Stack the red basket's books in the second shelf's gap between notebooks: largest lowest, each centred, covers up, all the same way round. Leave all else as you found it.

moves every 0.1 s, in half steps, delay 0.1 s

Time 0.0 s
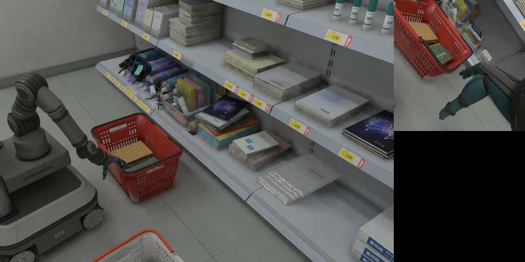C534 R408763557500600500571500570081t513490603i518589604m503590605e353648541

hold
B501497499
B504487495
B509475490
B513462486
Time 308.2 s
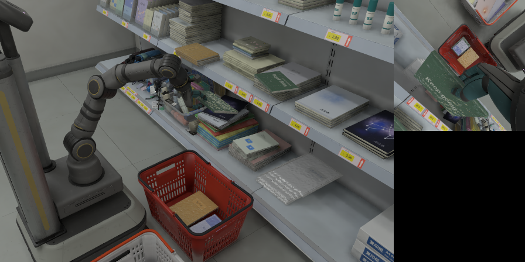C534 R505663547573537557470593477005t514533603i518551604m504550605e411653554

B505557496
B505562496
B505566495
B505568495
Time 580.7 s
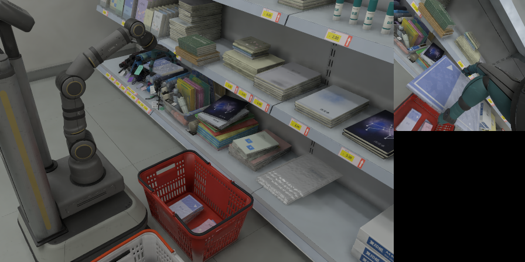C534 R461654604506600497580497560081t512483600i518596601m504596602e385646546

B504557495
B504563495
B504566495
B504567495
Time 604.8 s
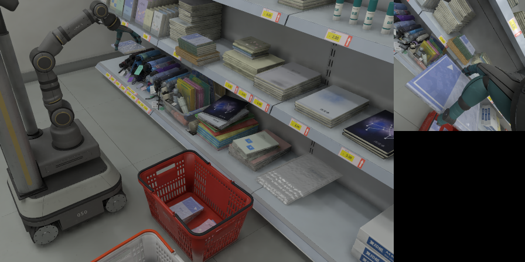C534 R422651650507600496582497557081t513482599i518595601m504595603e342646599

B535505501
Rt500525506 B546506501
B554506501
B560507501
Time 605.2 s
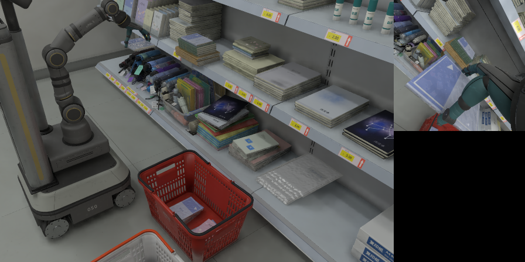C534 R435651662507600496582497558081t513482599i518595601m504595603e356646611

B565508501
B566509501
B564508501
B559507501
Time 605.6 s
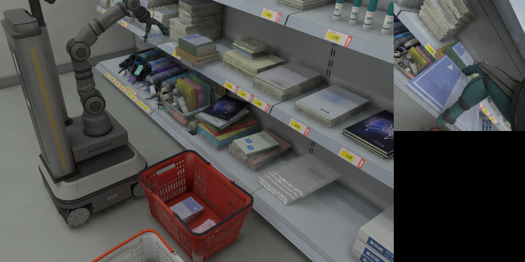C534 R457651683507600496581497558081t513482599i518595601m504595603e376646630

B552506501
B543505501
B532504500
B520503500
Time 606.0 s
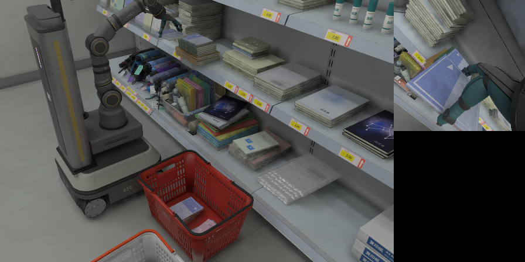C534 R470651695506600496581497558081t513482599i518595601m504595603e390646642

hold
hold
hold
hold
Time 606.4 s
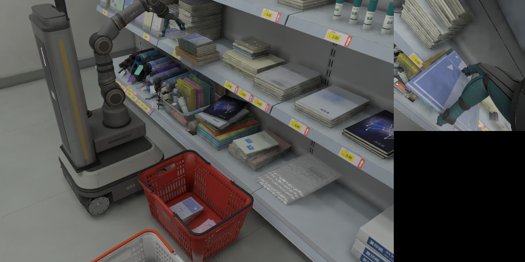C534 R470651695507600496581497558081t513482599i518595601m504595603e391646644

hold
R517504510502500501500
R536510521
R559518537503500502500
R577524547505500503500
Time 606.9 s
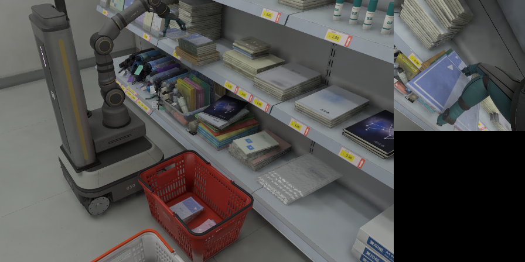C534 R473652697506600496581497558081t513482599i518595601m504595603e395646646

R587528553507500504500
R590528555508500502500
R582526550506500501500
R570524543504500500500
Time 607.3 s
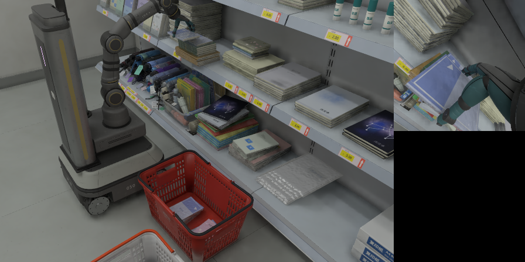C534 R486656706504600499581497558081t513482599i518595601m504595603e408647652

R558522536
R549520531
R541518529
R534518525
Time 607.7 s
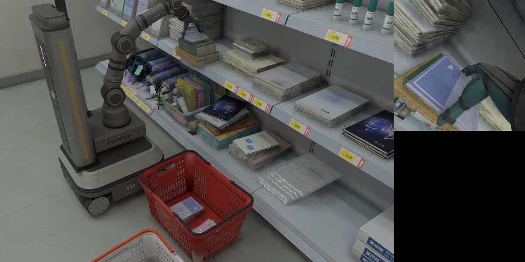C534 R496660712504600501581496558081t513482599i518595601m504595603e416650657

R525518517
R516518509t501522506i499487504m500493501
Rt500506503i500496502m500498501
Rt500499500i500501500m500501500
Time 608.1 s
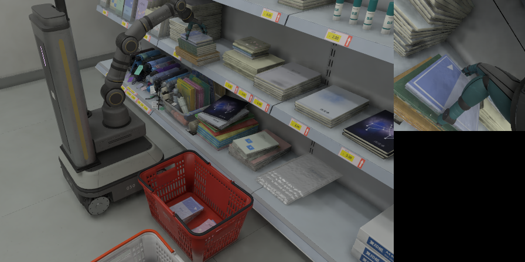C534 R499663715504600501581496558081t513481599i518596601m504595603e418651658

Rt499499499i500501499m500501499
Rt499499499i500501499m500502498
Rt499498499i500501499m500502498
Rt501496497i500506495m500506496
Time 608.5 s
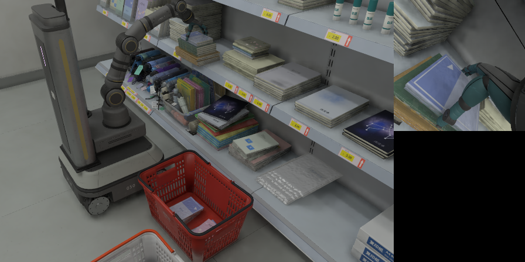C534 R499663715504600501581496558081t513479598i518598600m504597601e418651658

Rt500492492i500509492m500509493
Rt499495495i500508494
Rt500498498i499504497
R500498500503500499500
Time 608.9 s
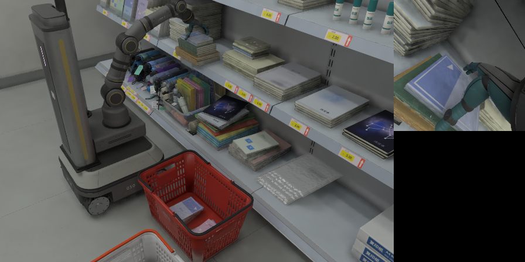C534 R499663715504600501581496558081t512472592i518606593m504606594e418651658

R495490497507500492500
R487478490511500485500
R471470478511500485500
R455468467
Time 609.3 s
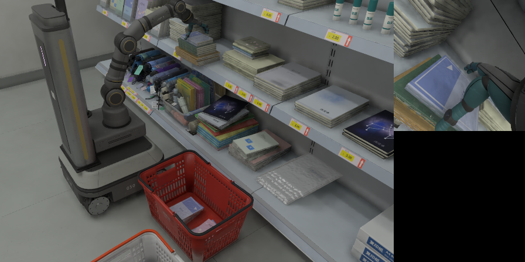C534 R498662714509600505581490558081t513472593i517606593m504606594e413649655

R433468452501500498500
R418466443497500505500
R407464434494500510500
R405464433491500511500
